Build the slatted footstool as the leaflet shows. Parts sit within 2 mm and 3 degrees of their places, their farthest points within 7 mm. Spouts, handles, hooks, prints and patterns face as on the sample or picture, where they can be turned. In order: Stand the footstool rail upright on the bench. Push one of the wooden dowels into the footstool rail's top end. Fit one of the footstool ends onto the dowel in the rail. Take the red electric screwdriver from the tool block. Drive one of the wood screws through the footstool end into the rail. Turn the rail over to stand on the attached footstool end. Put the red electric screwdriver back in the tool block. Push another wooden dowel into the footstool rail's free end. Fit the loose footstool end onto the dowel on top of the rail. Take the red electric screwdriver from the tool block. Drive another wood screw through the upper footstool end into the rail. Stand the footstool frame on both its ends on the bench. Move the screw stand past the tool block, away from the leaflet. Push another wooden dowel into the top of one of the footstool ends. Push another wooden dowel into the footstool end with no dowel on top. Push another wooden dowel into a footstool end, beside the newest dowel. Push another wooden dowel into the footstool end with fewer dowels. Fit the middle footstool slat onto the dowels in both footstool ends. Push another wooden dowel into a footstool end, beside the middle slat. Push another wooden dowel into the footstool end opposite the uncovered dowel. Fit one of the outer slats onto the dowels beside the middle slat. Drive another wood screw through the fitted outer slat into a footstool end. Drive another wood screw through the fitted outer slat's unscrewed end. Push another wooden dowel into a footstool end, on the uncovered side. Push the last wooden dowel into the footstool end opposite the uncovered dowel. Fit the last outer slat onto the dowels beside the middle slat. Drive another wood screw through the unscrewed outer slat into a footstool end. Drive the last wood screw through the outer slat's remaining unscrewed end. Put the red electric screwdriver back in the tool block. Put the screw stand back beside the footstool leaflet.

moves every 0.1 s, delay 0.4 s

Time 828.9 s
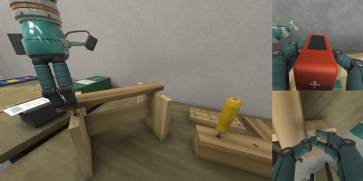C522 R463525295508600495542492410000t500491645i512508647m488503644e532459283 L369482240499600498416500554035t500525644i512473646m488473646e373446171 E500522

R500500500500500499500
R500502500
R500504500
R500505500
R500505500t500502500m500500501
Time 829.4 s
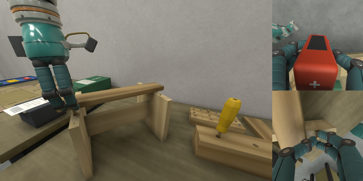C522 R463526295508600495542492410000t500491645i512508647m488503644e532460283 L369482240499600498416500554035t500525644i512473646m488473646e373446171 E500522

R500504500t500503499i500491496m500499500
R500503500t500505499i500490496
Rt500507497i500490496m500497499
Rt500508496i500489495m500497498
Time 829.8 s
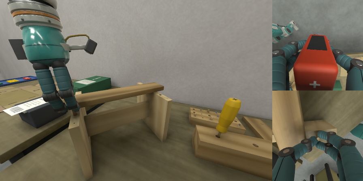C522 R463527295509600495542492410000t500492644i512508647m488503644e531460283 L369482240499600498416500554035t500525644i512473646m488473646e373446171 E500522

Rt500509496i500488495m500496498
Rt500509496m500496498
Rt500507497i500491496m500497499
Rt500502499i500497499m500499500
Rt500499500i500501500m500501500
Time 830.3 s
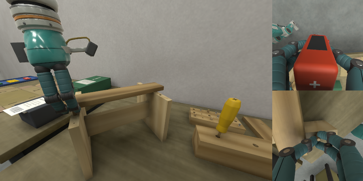C522 R463528296509600495542492410000t500492645i512507646m488501644e531461283 L369482240499600497416500554035t500525644i512473646m488473646e373446171 E500522

Rt500498500i500502500m500503500
Rt500497500i500503500m500504500
Rt500496500i500504500m500505500
R500500500500500499500t500491500i500509499m500512501
Ri500508500m500512502
Rt500491501i500505500m500510502
Rt500493501
Rt500494501m500503501
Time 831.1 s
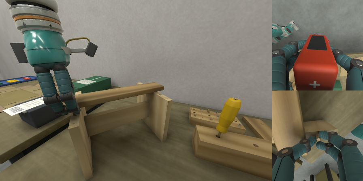C522 R463528295509600495542492410002t500489645i512511647m488505644e531461283 L369482240499600498416500554035t500525644i512473646m488473646e373446171 E500522

Rt500495501
Rt500496501
hold
R500499500t500498501
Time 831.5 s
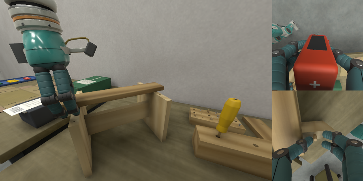C522 R463528295510599495542492410018t500482645i512518646m488516646e531461283 L369482240499600498416500554035t500525644i512473646m488473646e373446171 E500522

R500496500
R500491500t500500501
R500487500t500502500
R501486499501500501500t500503499
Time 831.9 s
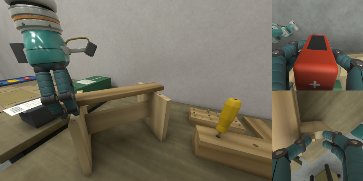C522 R463528295509599495542492410022t500479645i512518646m488517646e531461283 L369482240499600498416500554035t500525644i512473646m488473646e373446171 E500522

R503490496502500503500
R506496493504500505500
R509500491505500506500t500501500
R509502491505500506500
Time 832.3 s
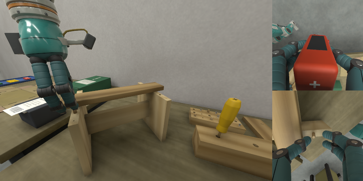C522 R463524295509599495542492410022t500479646i512518646m488517646e531459282 L369482240499600498416500554035t500525644i512473646m488473646e373446171 E500522

R505502494502500504500
hold
hold
R500500500500500500500
